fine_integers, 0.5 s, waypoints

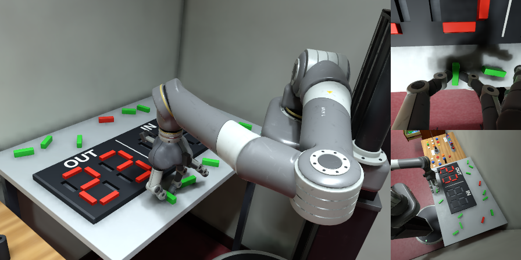R 375 166 831, -2 -4 -100, -41 -91 5, 12, tips 0 -19 176, 30 124 158, 0 16 178, -30 124 157. Camera 154 883 1439, 20 -86 -48, -95 -28 11
37533,16641,83143,30264,-6424,-194,1236,0,-1942,17603,3034,12364,15763,0,1624,17802,-3034,12398,15745

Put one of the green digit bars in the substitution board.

38868,14867,86994,30264,-6424,-190,0,0,-799,17071,3034,10809,16855,0,-76,17102,-3034,10935,16904
